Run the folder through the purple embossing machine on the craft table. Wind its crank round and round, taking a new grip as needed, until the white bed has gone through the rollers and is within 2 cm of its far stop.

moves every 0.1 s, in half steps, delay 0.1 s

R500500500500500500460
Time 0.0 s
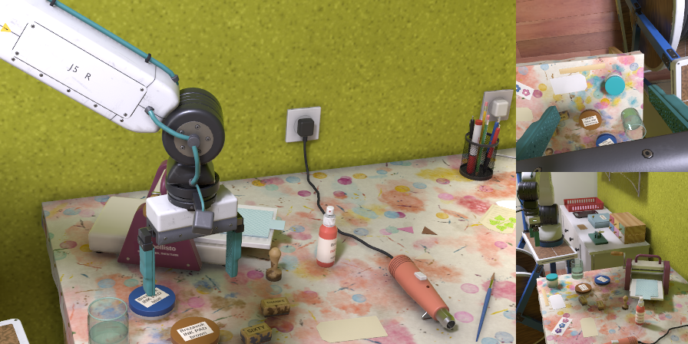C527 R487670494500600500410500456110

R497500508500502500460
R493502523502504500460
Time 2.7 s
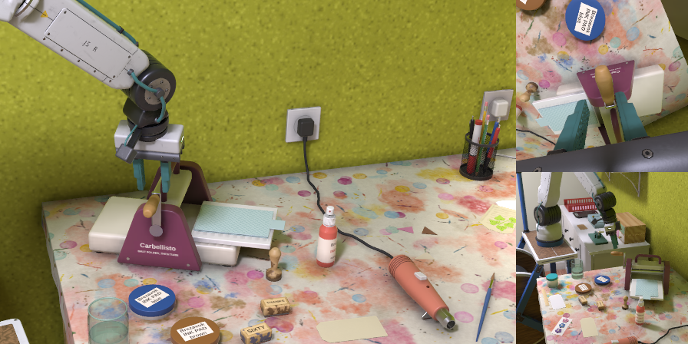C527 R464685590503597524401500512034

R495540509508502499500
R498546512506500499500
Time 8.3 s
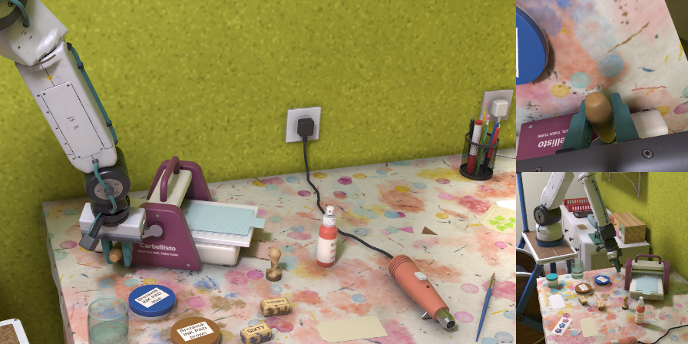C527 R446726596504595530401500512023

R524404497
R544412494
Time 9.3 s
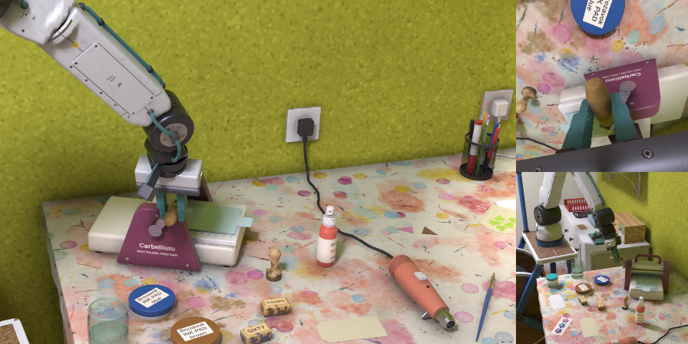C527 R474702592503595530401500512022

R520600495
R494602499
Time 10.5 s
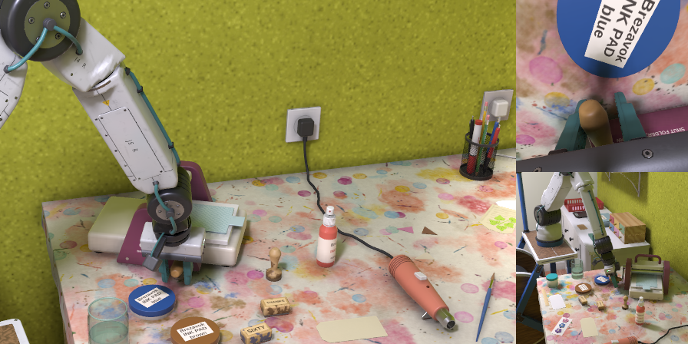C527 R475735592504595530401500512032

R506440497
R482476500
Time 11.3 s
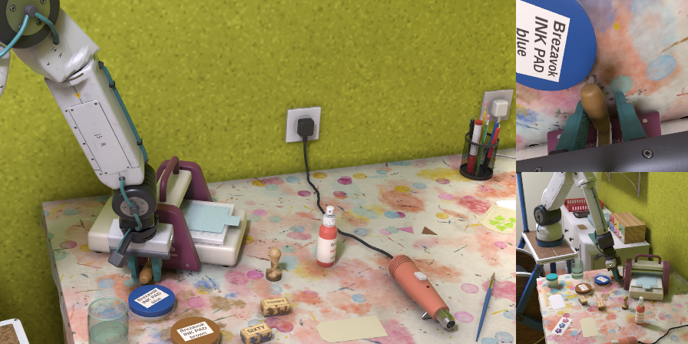C527 R458735594504595530401500513032

R464480505
R484498502500500502497
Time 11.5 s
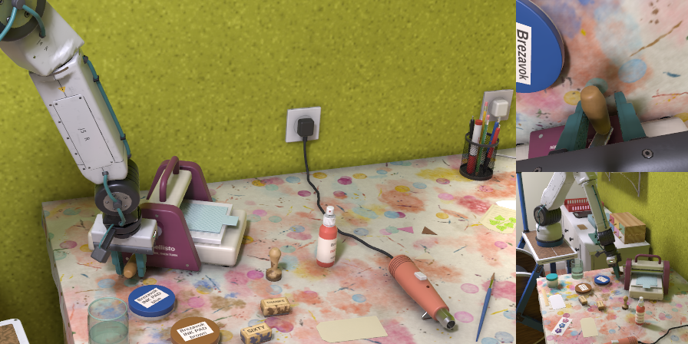C527 R450732595505595530401501513029

R502516500
R504518499498500502497
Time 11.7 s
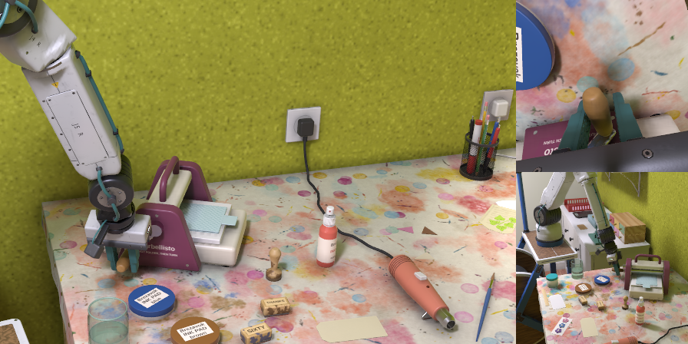C527 R449732595504595530401501513027

R502506500500500500500
R500500498500500500497
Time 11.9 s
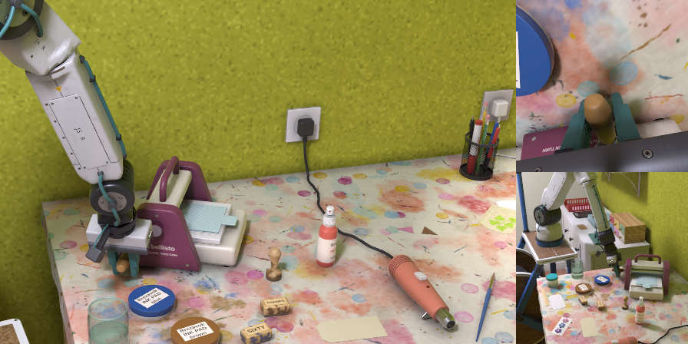C527 R450734595504595530401500513024

hold
R500500498500500500497
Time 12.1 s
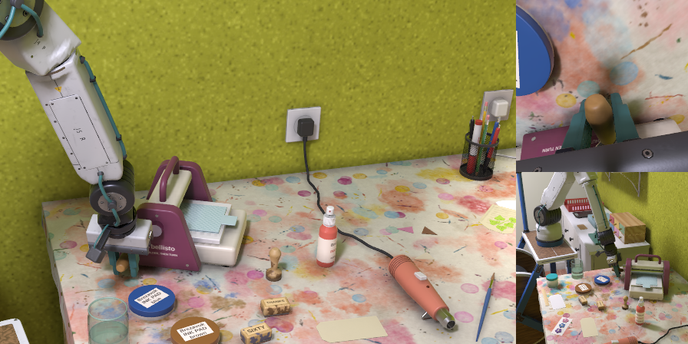C527 R450734595504595530401500513023

R498498498
R488482502
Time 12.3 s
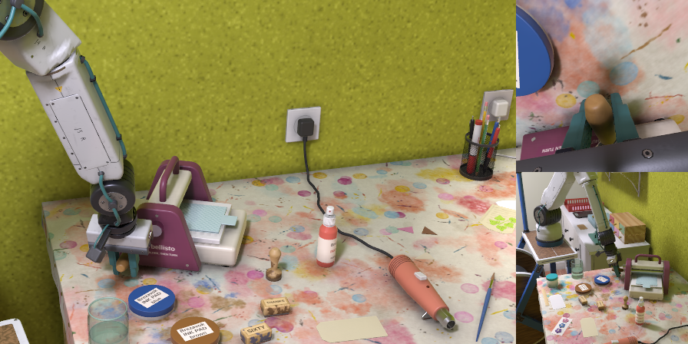C527 R450734595504595530401500513023

R476460503
R474432503
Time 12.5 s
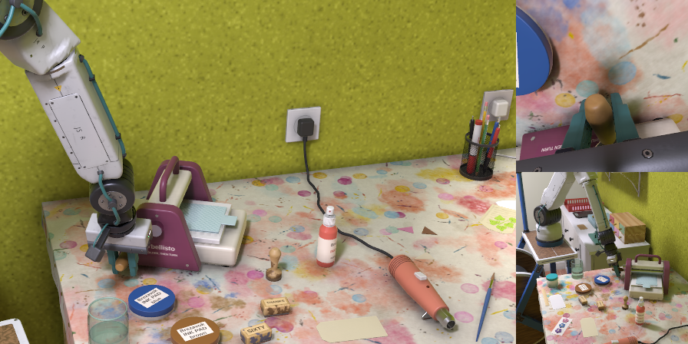C527 R449733595503595530401500513023

R482410502
R504402499
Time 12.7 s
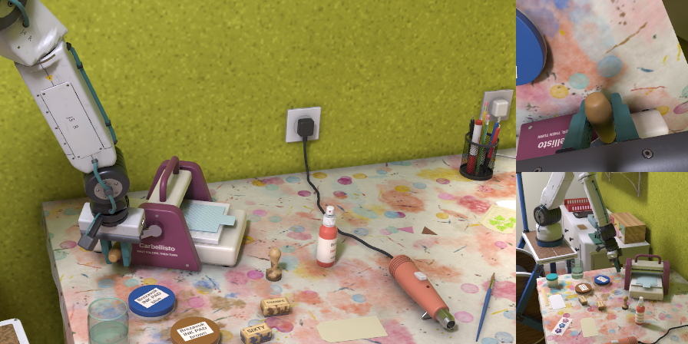C527 R445723596504595530401500513023

R524404497
R544414494
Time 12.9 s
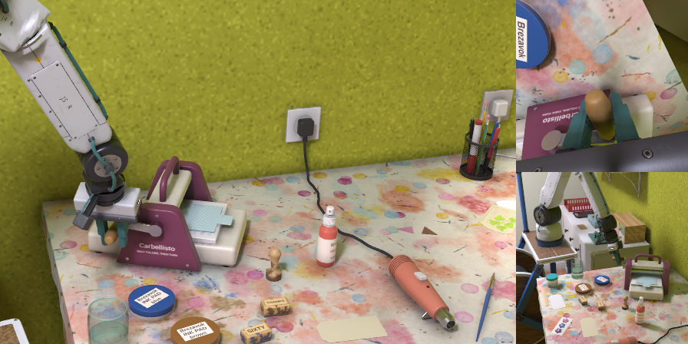C527 R445715596503595530401500513023

R558424493
R571440491
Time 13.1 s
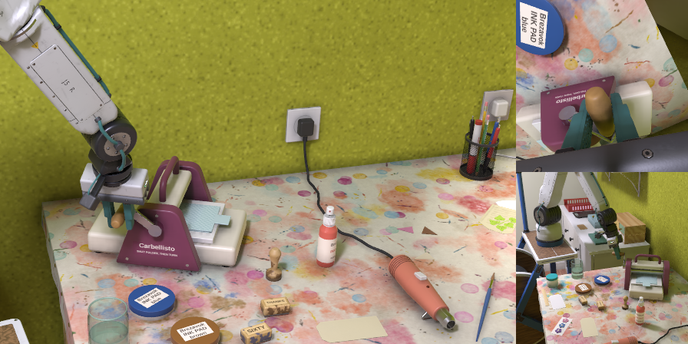C527 R450706595503595530401499513022

R579458490
R581490490500500498497
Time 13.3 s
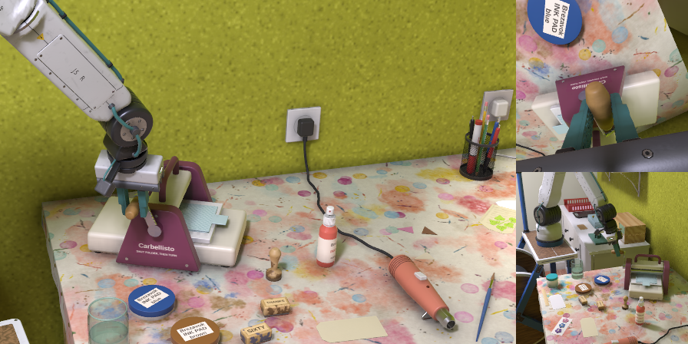C527 R457699594503595530401499513022

R577520490
R569552491
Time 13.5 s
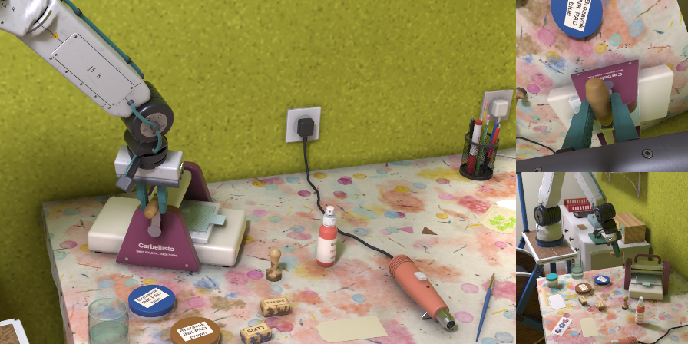C527 R466698593503595530401500513022

R558574493500500500497
R538590495
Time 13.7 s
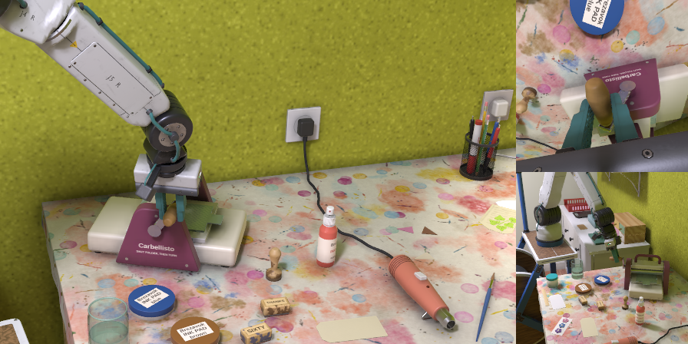C527 R474703592504595530401500513022

R518600496
R494602499
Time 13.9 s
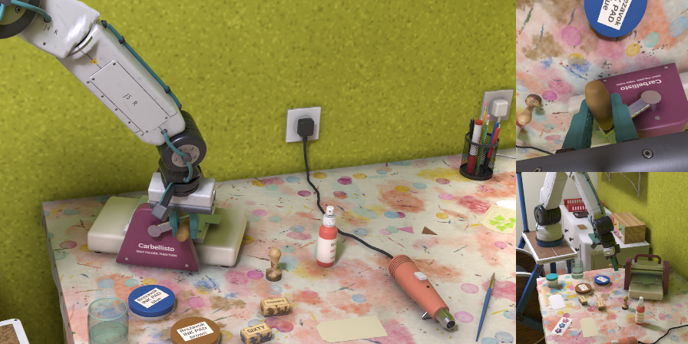C527 R479712591503595530401500512022

R478596501500502500510
R470574502500502500509
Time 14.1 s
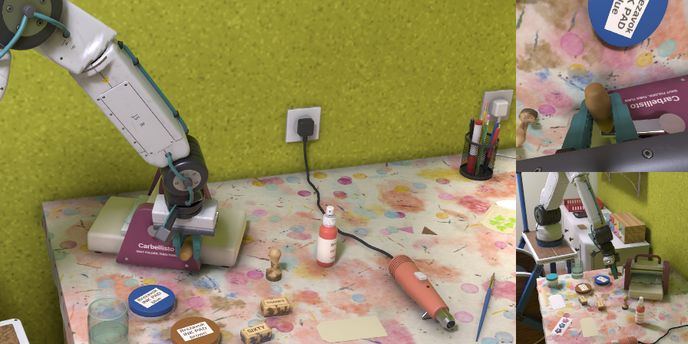C527 R479723591503595530401500512022

R474552501
R486534500
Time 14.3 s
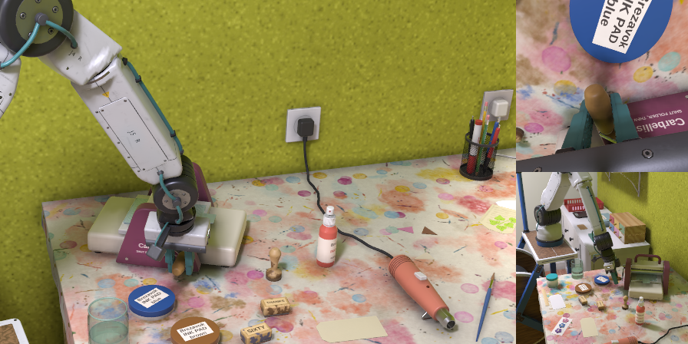C527 R476731592503595530401499513022

hold
hold
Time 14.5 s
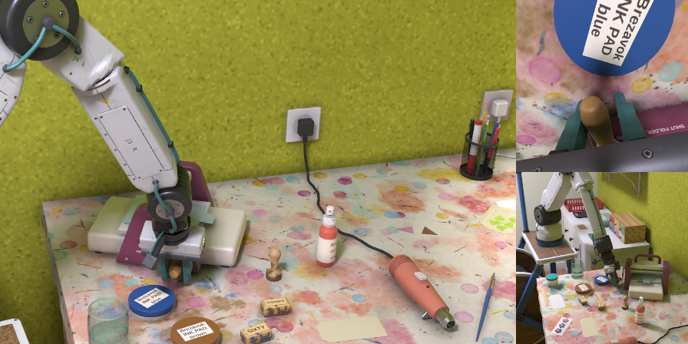C527 R474735592504595530401499513031

R498498500
hold
hold
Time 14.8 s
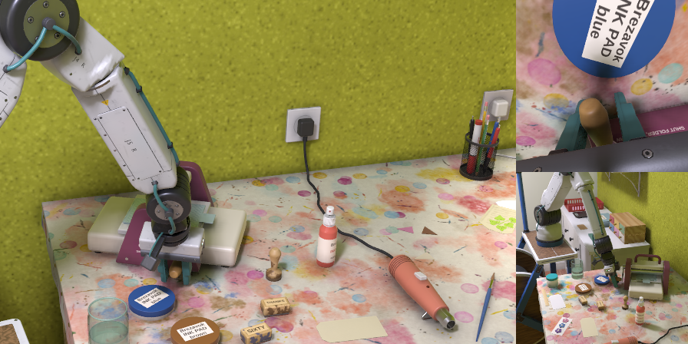C527 R474735592504595530401500513032

R504466498
R504442498
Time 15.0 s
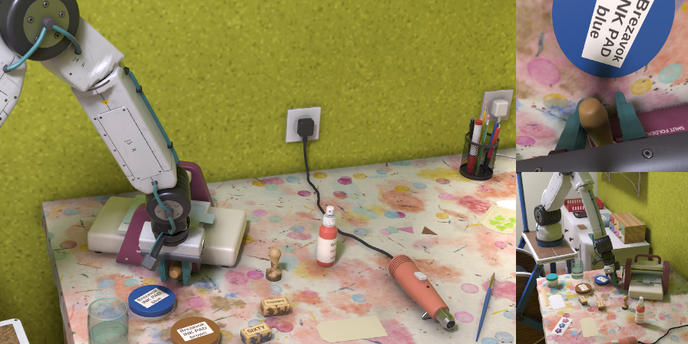C527 R474734592503595530401499513032

R480478501
R452530506
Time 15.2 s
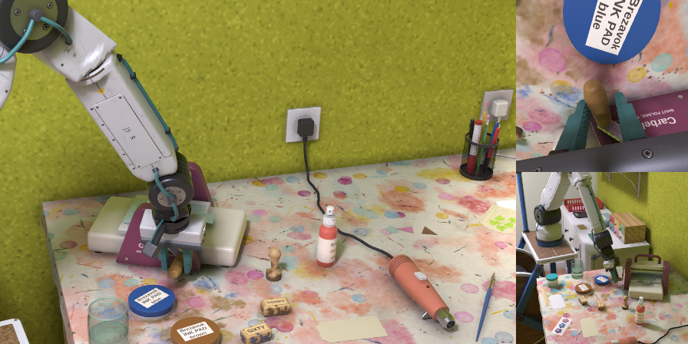C527 R474728592504595530401500513031

R431542509
R422530508
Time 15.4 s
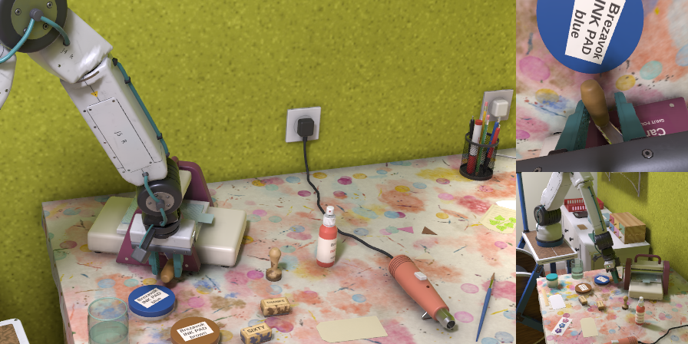C527 R466733593504595530401500513032

R422508508
R429490509500502500497
